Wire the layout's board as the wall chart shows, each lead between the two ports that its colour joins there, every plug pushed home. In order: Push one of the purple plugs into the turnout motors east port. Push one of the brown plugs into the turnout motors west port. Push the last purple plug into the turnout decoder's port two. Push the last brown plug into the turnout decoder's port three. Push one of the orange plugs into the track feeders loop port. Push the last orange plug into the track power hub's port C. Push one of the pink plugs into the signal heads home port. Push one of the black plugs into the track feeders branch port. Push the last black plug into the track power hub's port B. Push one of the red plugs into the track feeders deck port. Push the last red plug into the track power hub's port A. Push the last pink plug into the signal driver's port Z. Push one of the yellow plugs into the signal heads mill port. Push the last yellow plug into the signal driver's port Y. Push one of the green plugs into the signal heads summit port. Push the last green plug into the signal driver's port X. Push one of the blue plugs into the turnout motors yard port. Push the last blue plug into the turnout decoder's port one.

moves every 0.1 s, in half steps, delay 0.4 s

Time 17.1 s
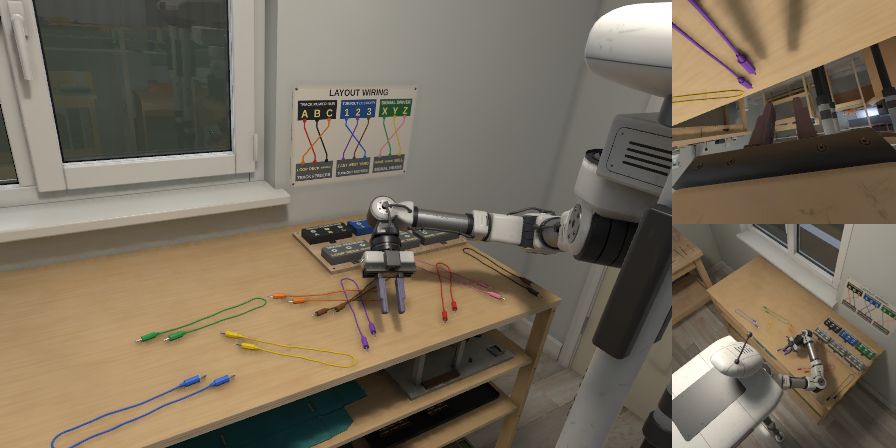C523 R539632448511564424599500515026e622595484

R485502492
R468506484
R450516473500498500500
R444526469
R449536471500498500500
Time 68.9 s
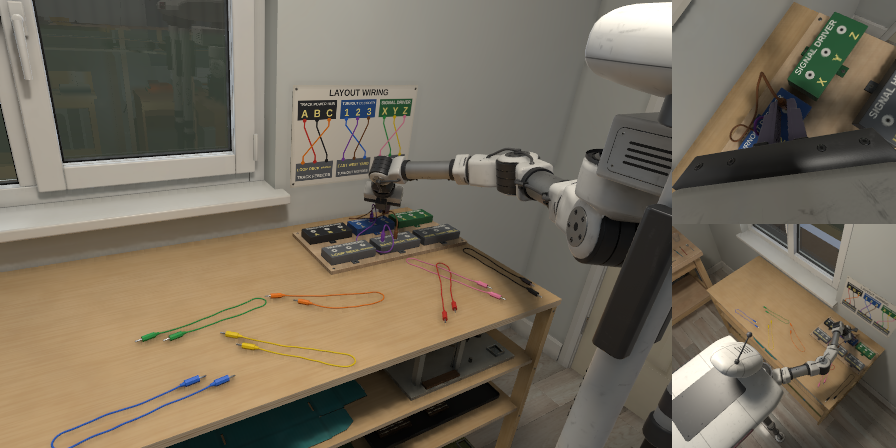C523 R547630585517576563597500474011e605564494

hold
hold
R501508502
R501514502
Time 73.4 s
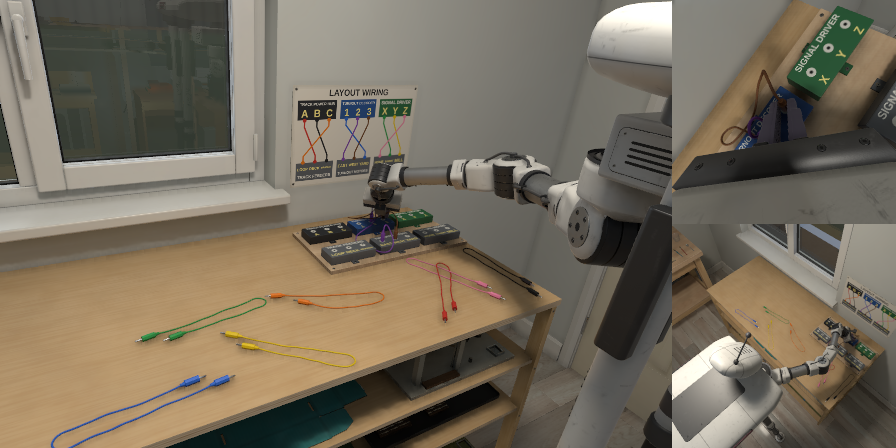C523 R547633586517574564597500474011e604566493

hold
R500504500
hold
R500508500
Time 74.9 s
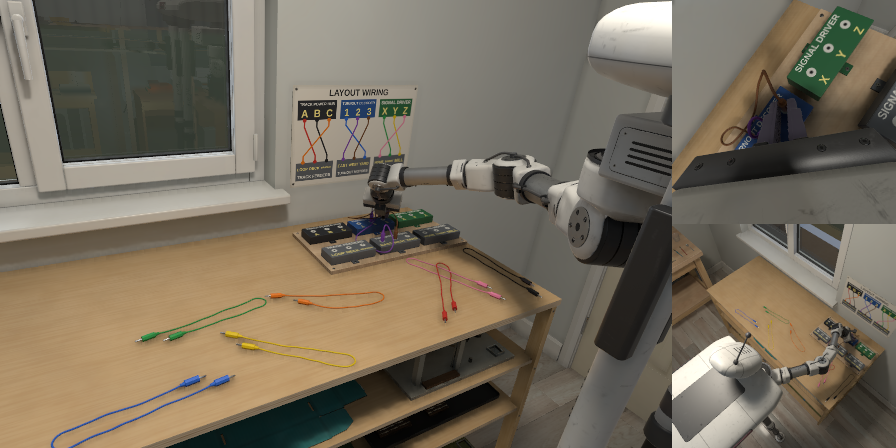C523 R547633586518574565597500474011e604566493

hold
R501504497
R500504496
hold
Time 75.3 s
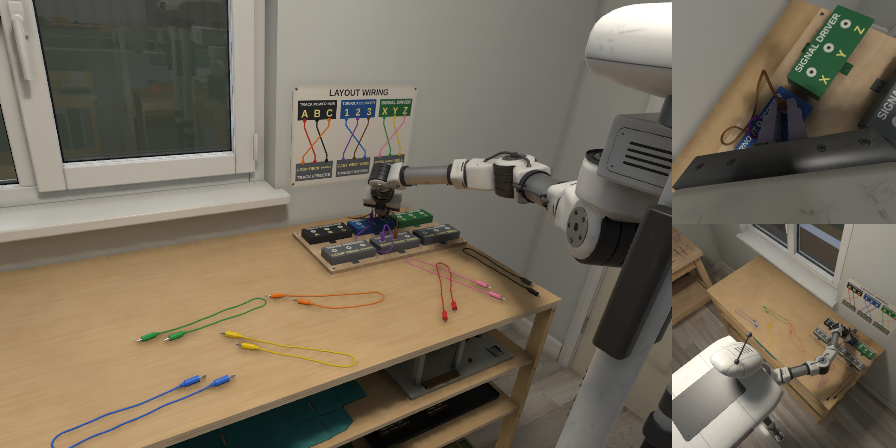C523 R547633586517575564597500474011e604566494

R499506494
R499508494
R500512496
R501514497
R499516498
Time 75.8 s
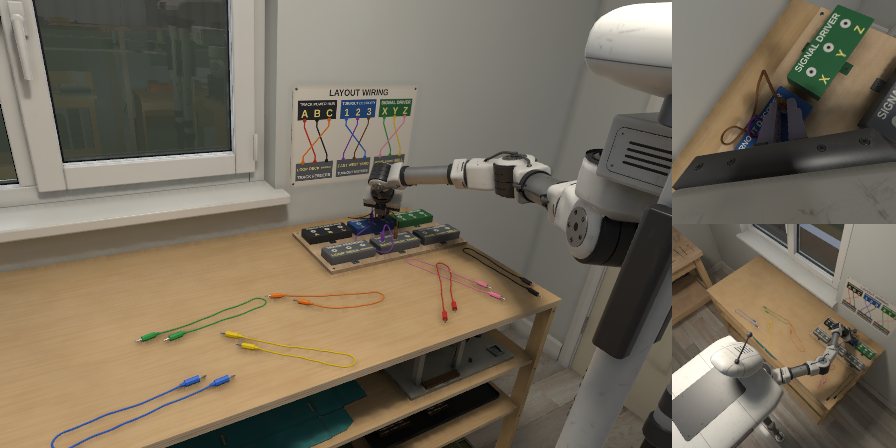C523 R547633586517575564597500474011e604565494

R499518498
hold
hold
R500514500
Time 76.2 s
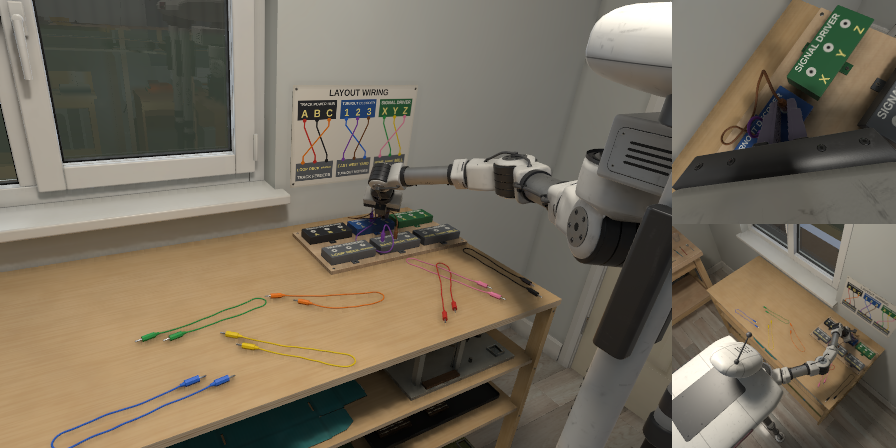C523 R547633586517575564597500474011e604566494

R501510502
R502508504
R503508505
R503510505
hold
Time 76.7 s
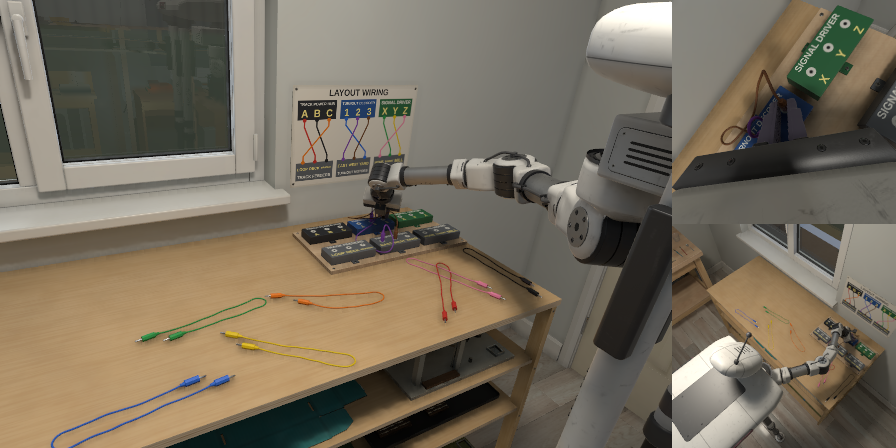C523 R547633586517575564597500474011e604566493

R500512504
R499514503
R501514502
R504516503
R504518503
R502520504
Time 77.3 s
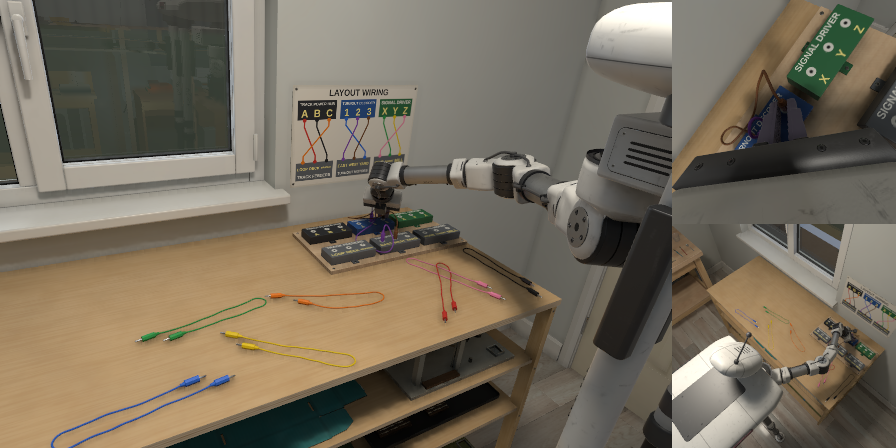C523 R547633586517576563597499474011e604566493

hold
hold
R501512502
R501508502500500500500
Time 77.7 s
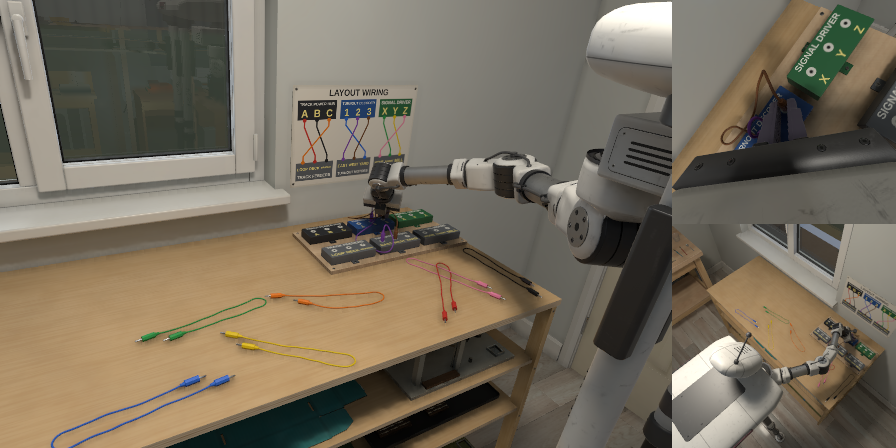C523 R547633586517575564597500474011e604566494

R500504500504500498500e503510501
R500504500505500497500e505510497
R500506500506500499500e504506498
R501508502504500500500
R501510502
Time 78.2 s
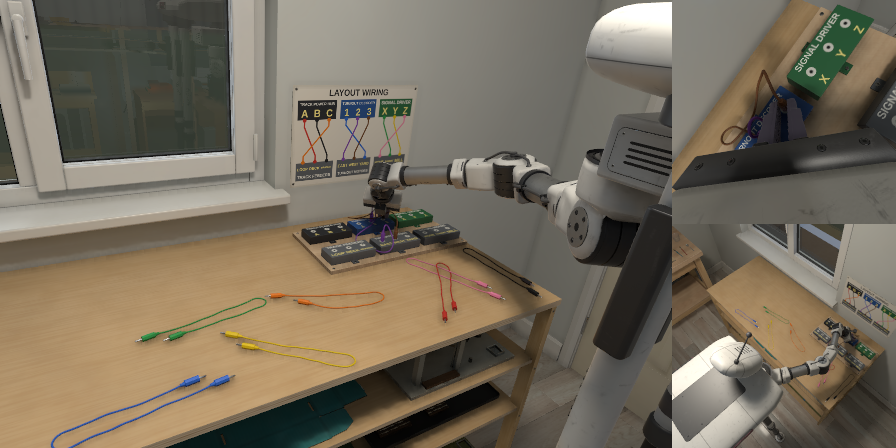C523 R547633586517575564597500474011e604565494

R501514502
hold
R501514502500500500500
hold
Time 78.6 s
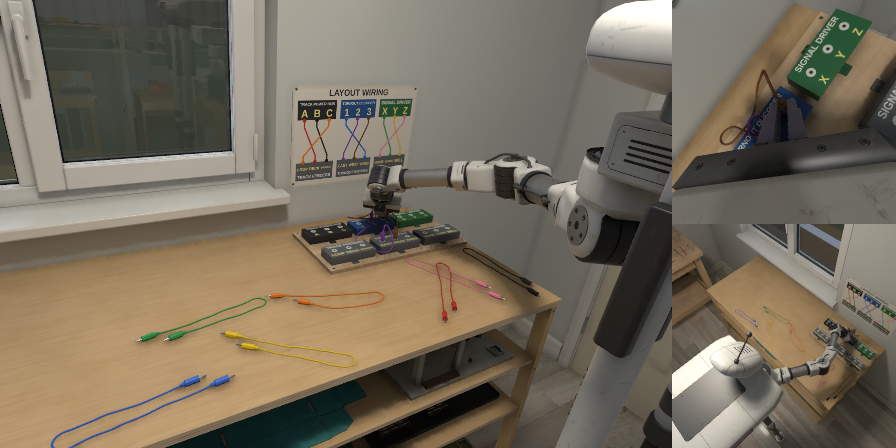C523 R547633586518572567597500474011e605566493

hold
R501508502496500500500
R501502502494500501500
R501498502494500501500
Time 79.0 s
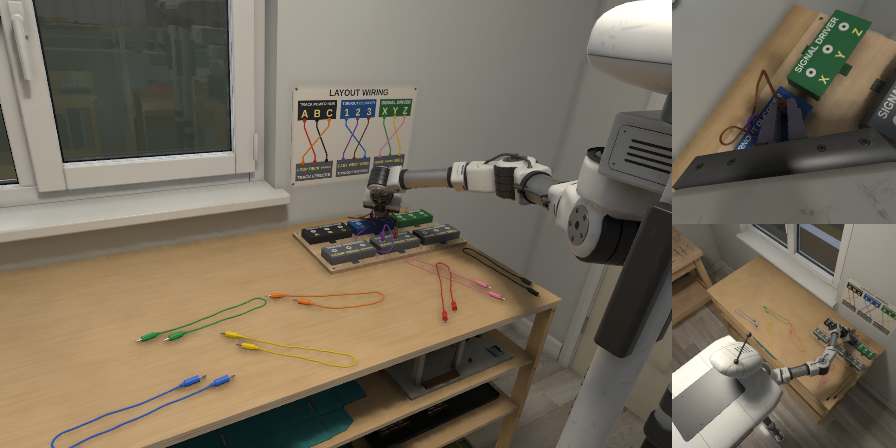C523 R547633586518571568597500474011e605567493

R500494500496500502500
R500490500
R500486500
R500484500
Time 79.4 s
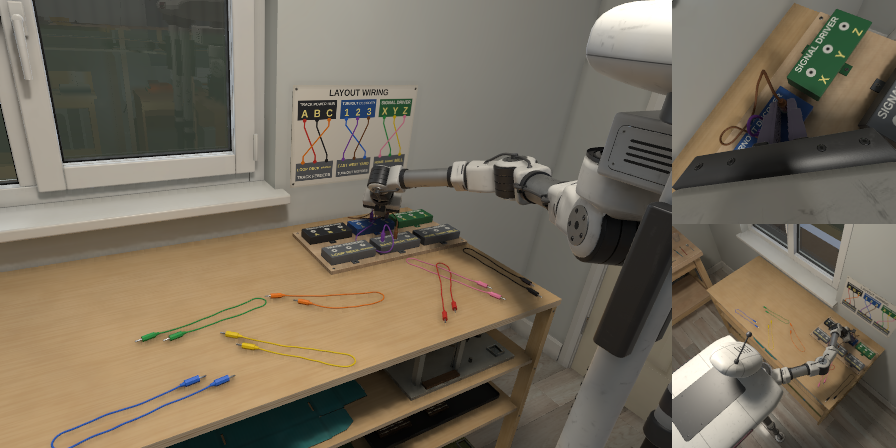C523 R547633586518573566597499474011e605566493

R500484500
R500492500
R500496500
hold
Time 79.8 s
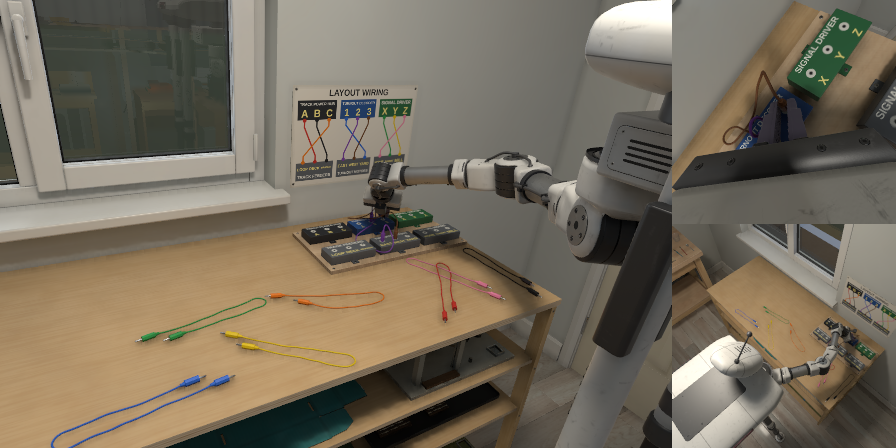C523 R547632586518574565597500474011e605565494

R500498500
hold
hold
hold
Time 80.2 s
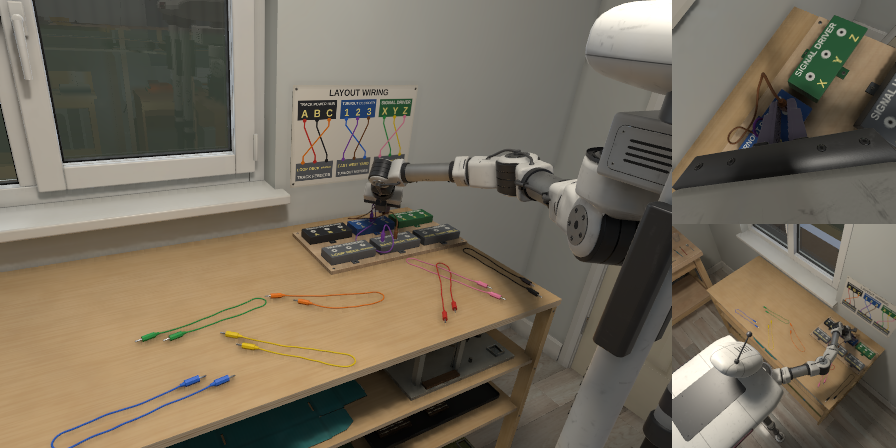C523 R547630586518574565597500474011e605564494

R500504500497500499500
R498506501
R498508501
R499510498
R500510500
R500508500
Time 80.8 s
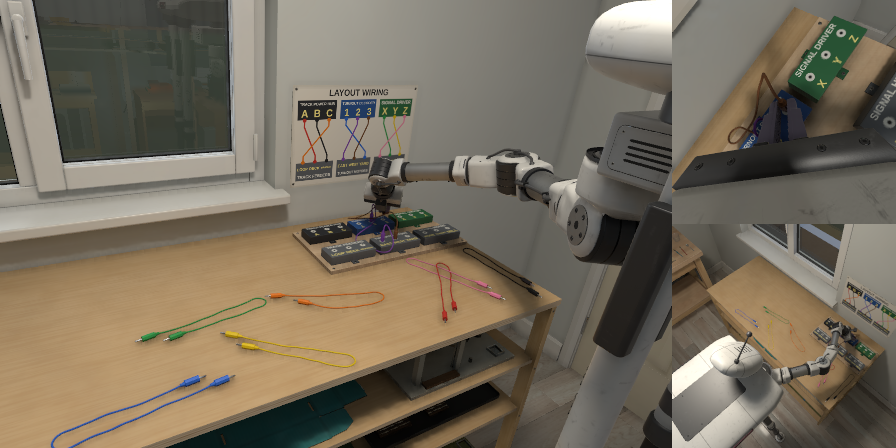C523 R547630586518574565597499474011e605564494

R500506500
hold
hold
hold
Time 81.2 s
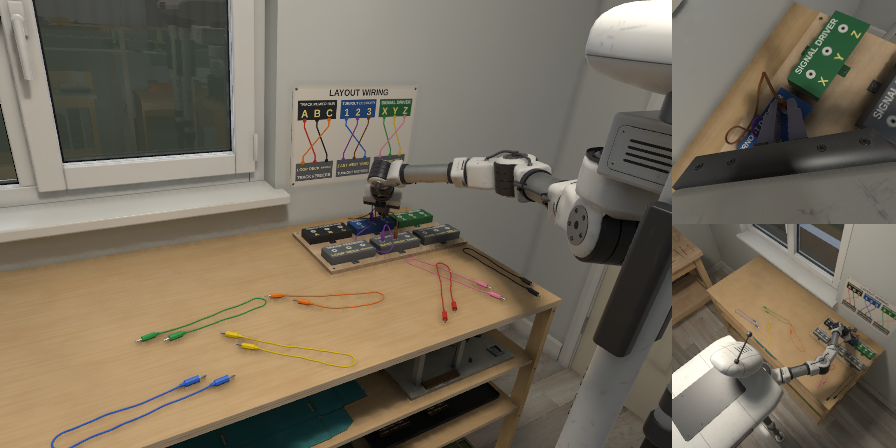C523 R547632586518575564597499474011e604565494

R500508500
R501514502
R499520503498500501500
R499524503
R501524502
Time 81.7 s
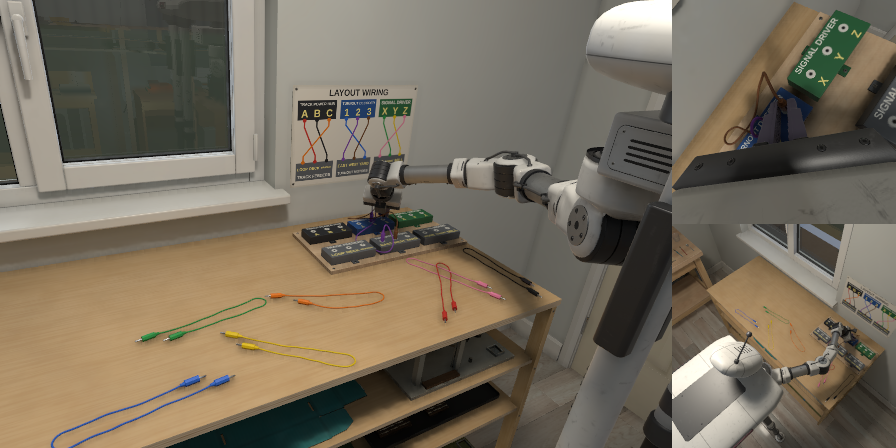C523 R547632586518574564597499474011e604565493

R501530502
R501530502
hold
R501520502
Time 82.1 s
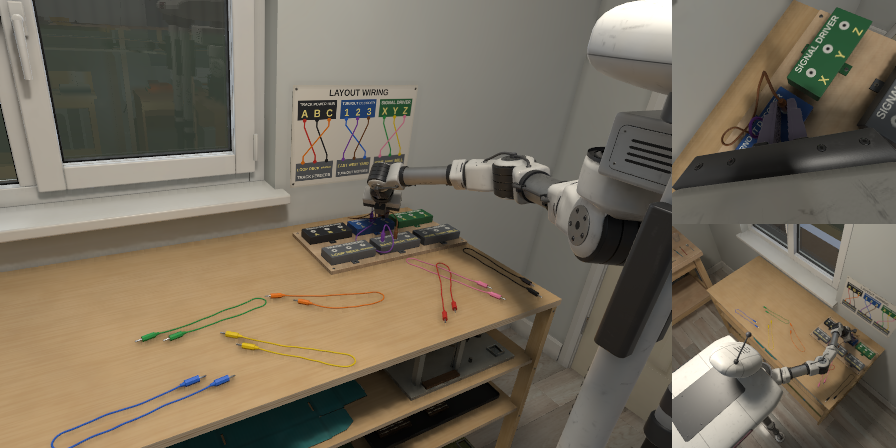C523 R547633586518574565597499474011e604566493

R500512500
R500508500
R500506500
hold
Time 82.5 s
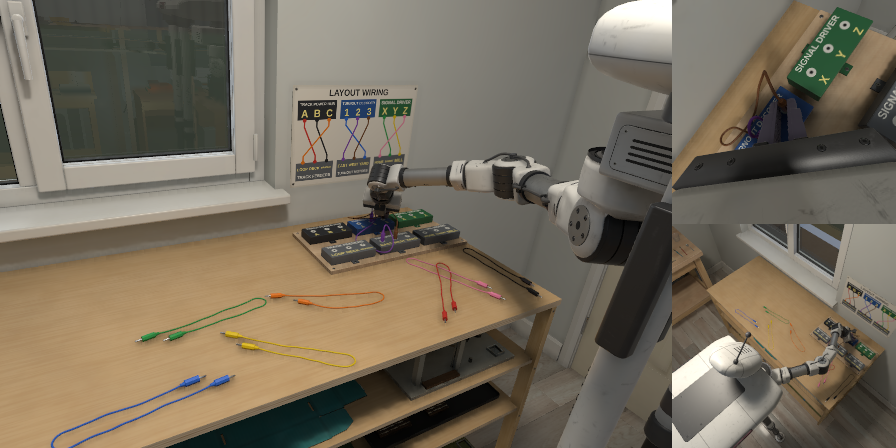C523 R547633586518574565597499474011e604567493

hold
R500510500498504501500
R501516502498508501500
R501520502498514501500
R501524502498518501500
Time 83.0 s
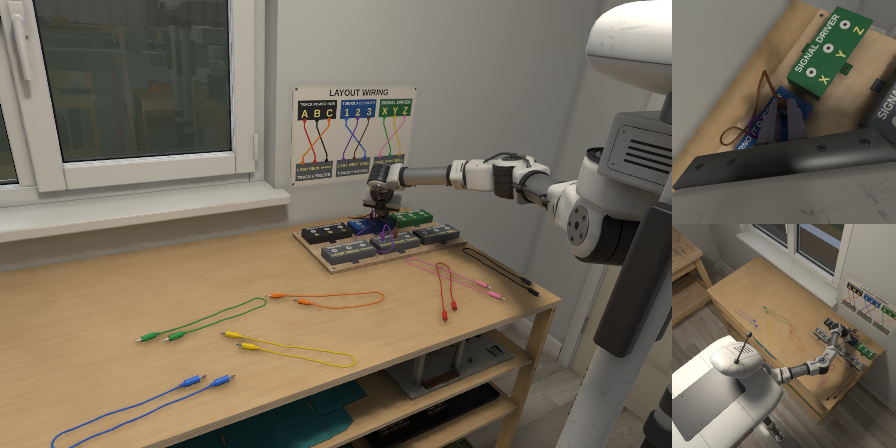C523 R547633586518574564597499474011e604566493

R502526504498520501500
R502528504496518502500
R502528504496512502500
hold
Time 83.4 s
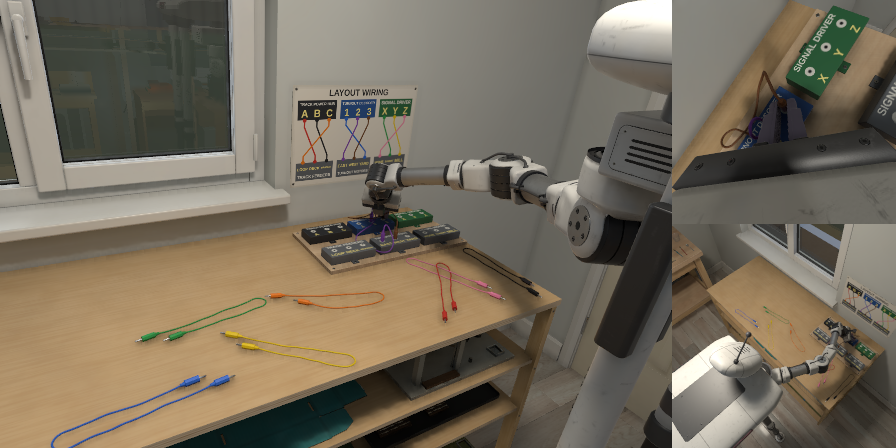C523 R547633586521574564595499469011e601567493

hold
R502528504496490502500
R502530504496480502500
R502532504495474503500
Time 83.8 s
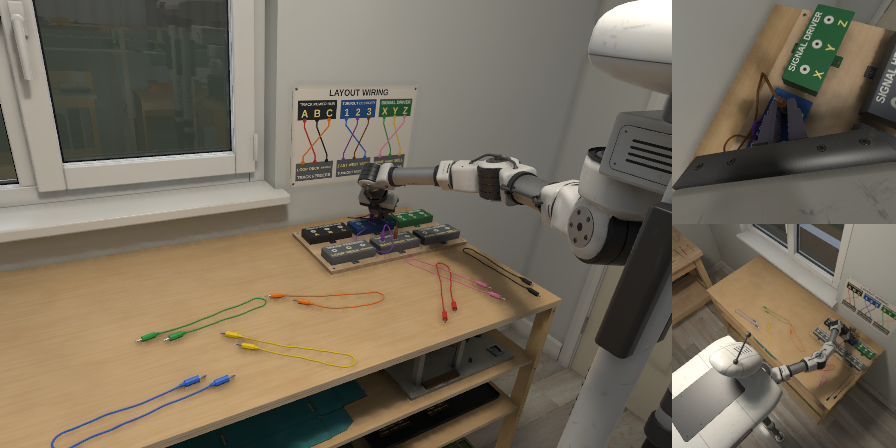C523 R547633586529573561591499458011e595568492

R500534504495476503500
R500536504
R501538506496494500500
hold
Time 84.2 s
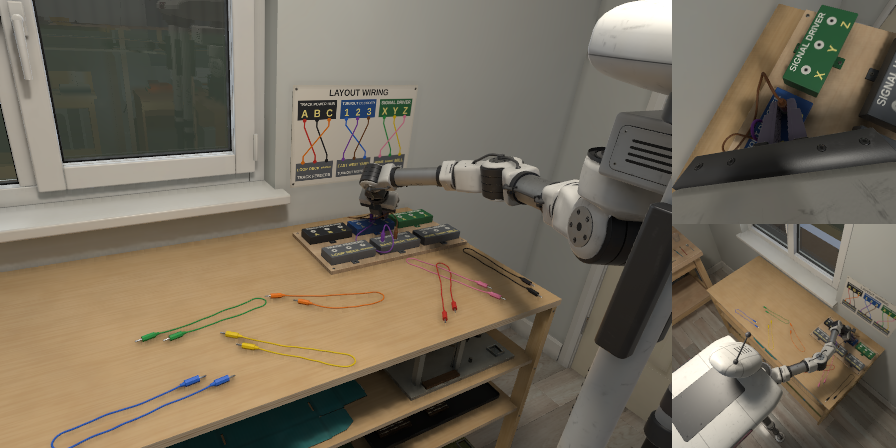C523 R547634586526573563593499463011e598567493

hold
R501522502
R501514502
R500508500
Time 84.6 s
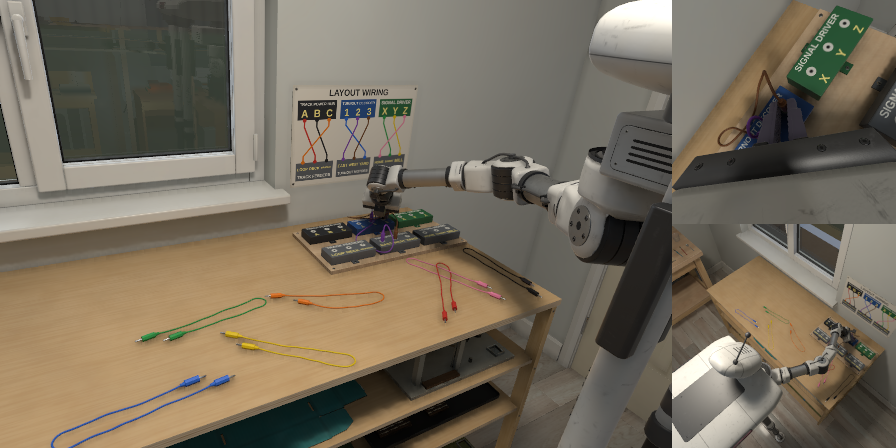C523 R547634586519573566596499473011e603567493

R500504500
R500502500
hold
hold
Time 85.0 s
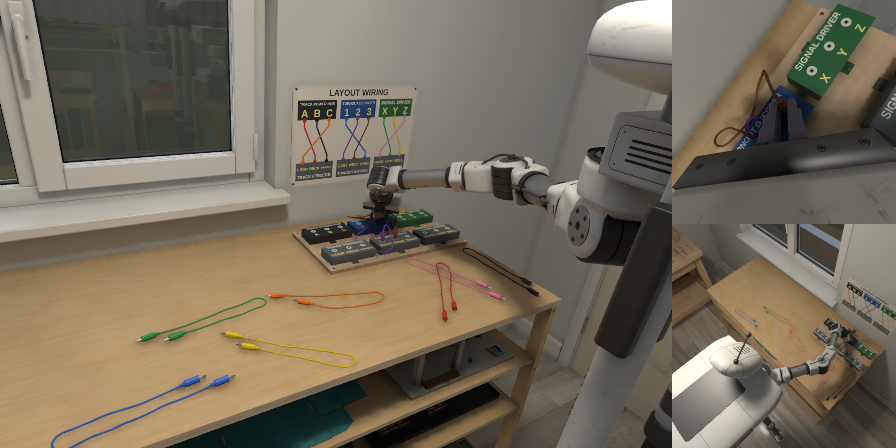C523 R547635586518573565597499474011e603567493

R500500500498500501500
R499498498
hold
hold
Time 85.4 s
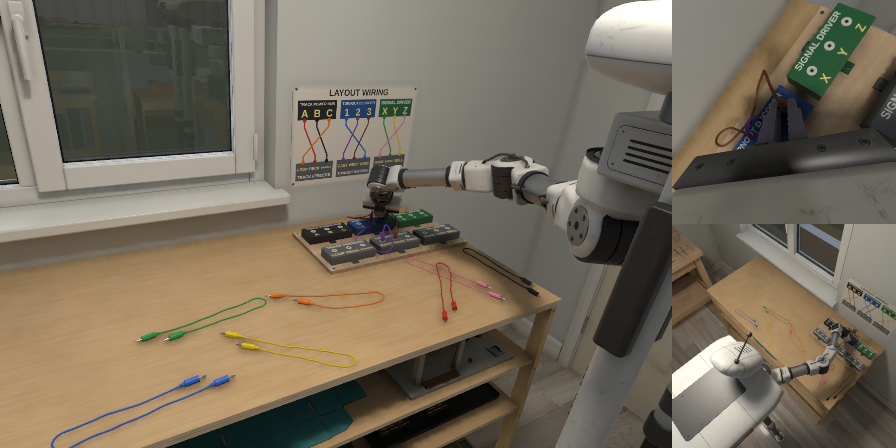C523 R547635586518574565597499474011e603566493

R499498498498500501510
R499500498
hold
R499498498
R499490494
R497480484
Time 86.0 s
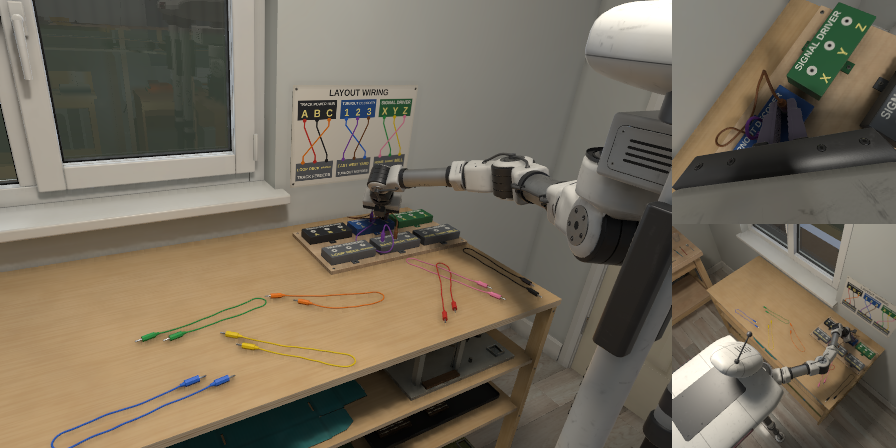C523 R547635586518575564597499474011e603566493

R492458464
R486438447e530464503
R480424434498502501500e528458502
R478422429494504501500e521458501
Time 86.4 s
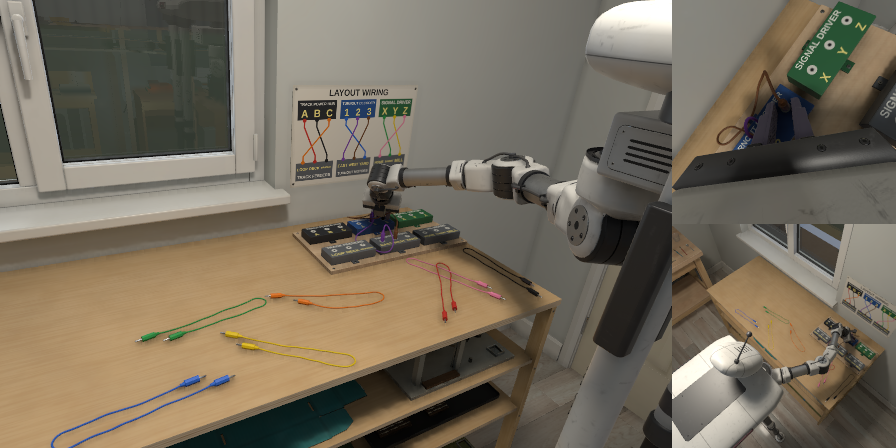C523 R546634586518575564597499474021e604566493

R474432430484510503500
R469448435475518507500
R465464439469522510500
R462474443468524513500
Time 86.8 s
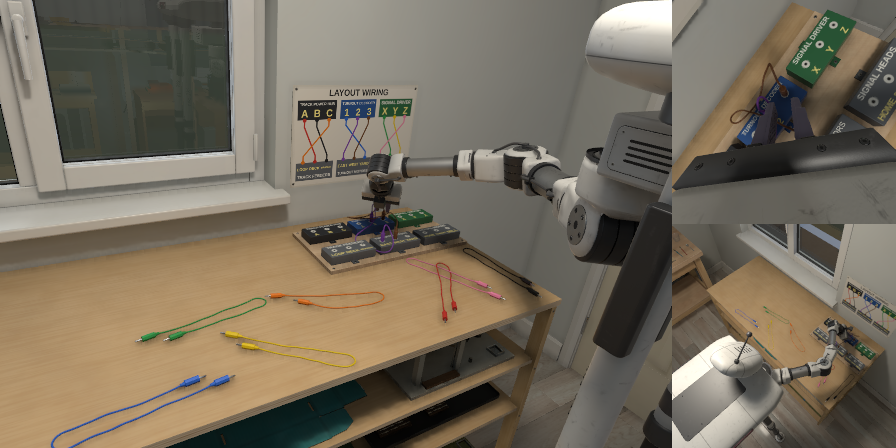C523 R544623576518575564596500474021e610559494

R461480445469524514500
R459486446469524514500
R455494446468522517500
R451500448468522517500
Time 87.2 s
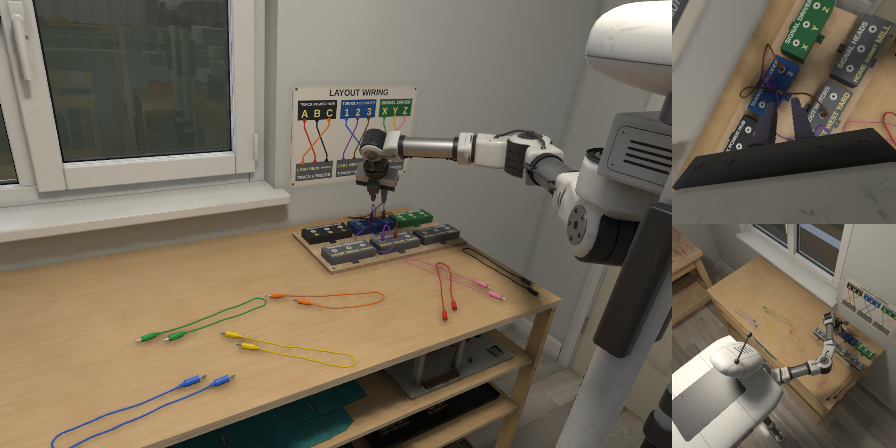C523 R538611562520584550593500464021e607553494

R452506450471524518500
R450506450474524519500
R453506451474524521500
R453508451473522523505
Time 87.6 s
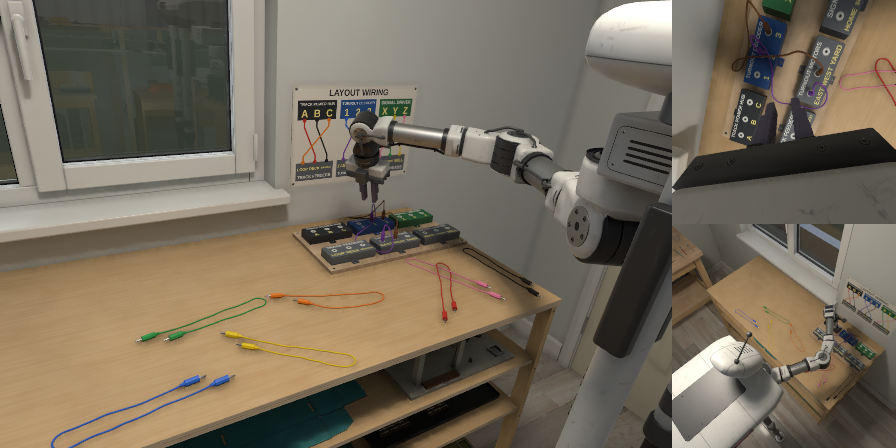C523 R529608551516595527586500449021e600553494

R451508452476522524500
R450508450476522524500
R450506450477524526500e504538500
R451506452477524526500e512544497
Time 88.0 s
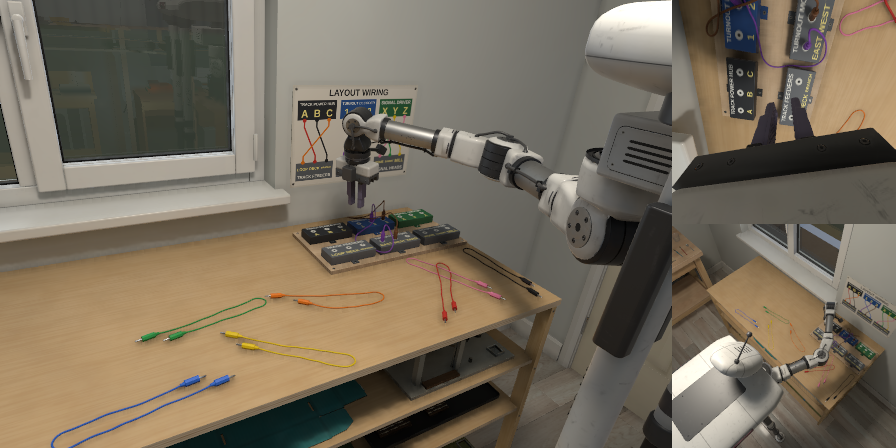C523 R519609541506600506576500435021e595557493

R452506454480524527500e516546497
R452504454480522529500e520548495
R453508451482522528500
R453508451483524530500
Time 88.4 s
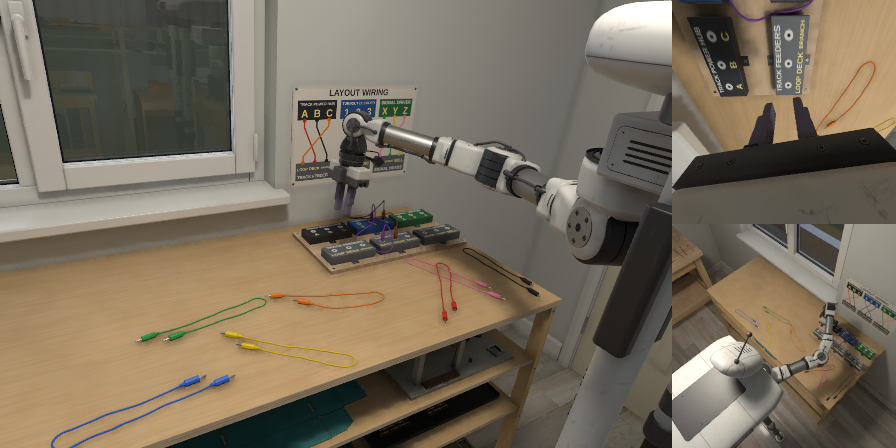C523 R509611531488599490565500424026e595563493

R454510453483524530500
R455512455486524531500
R456520454487522533500
R458526453488522532500
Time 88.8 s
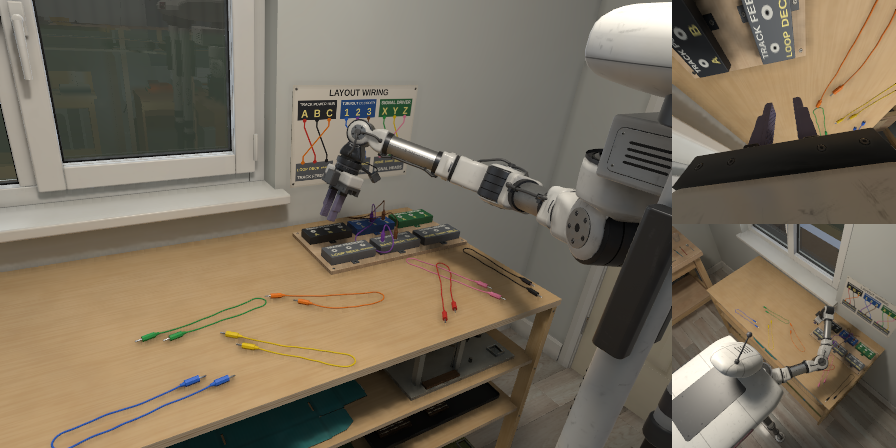C523 R499612521467592480551500414026e598573492

R462534456488522532500
R464542455490522531500
R472552458493516523500
R478556462497508512500
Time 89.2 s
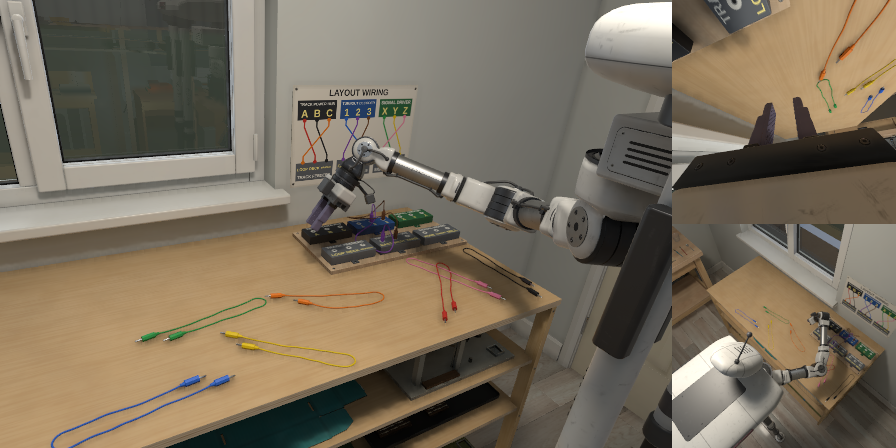C523 R490615511444580479536500407026e604586489

R485554472500504504500
R490546478
R495530489
R497518495
